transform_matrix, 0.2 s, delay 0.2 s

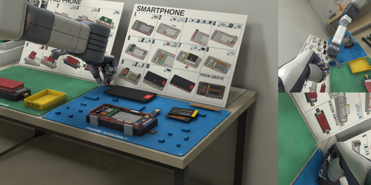R 723 -218 14, -4 -42 -91, 100 -9 0, 7, tips 18 31 107, 18 61 108, 6 44 66, -10 41 59, -21 41 53. L 676 9 265, -5 -20 -98, -3 98 -20, 0, tips 14 -39 123, 21 -48 125, 4 -49 124, -12 -51 122, -28 -53 110. Base. Camera -652 -806 561, 88 31 -36, 32 -95 -1
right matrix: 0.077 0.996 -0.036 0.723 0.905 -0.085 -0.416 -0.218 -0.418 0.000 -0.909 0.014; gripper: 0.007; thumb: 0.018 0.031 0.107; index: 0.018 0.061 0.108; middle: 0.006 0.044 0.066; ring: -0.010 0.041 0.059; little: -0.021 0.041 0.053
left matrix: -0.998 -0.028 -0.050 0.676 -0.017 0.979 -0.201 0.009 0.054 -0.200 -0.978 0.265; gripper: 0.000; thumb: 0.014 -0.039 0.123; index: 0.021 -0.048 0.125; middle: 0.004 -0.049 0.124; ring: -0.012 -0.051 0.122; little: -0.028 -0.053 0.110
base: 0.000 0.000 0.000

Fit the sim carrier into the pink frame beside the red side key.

right matrix: -0.157 0.987 0.045 0.668 0.918 0.162 -0.362 -0.243 -0.365 -0.015 -0.931 0.039; gripper: 0.000; thumb: 0.018 0.034 0.105; index: 0.019 0.056 0.106; middle: 0.006 0.045 0.064; ring: -0.010 0.041 0.058; little: -0.021 0.042 0.052
left matrix: -0.998 -0.028 -0.049 0.676 -0.017 0.980 -0.200 0.009 0.054 -0.199 -0.978 0.265; thumb: 0.014 -0.042 0.122; index: 0.022 -0.050 0.125; little: -0.028 -0.052 0.110
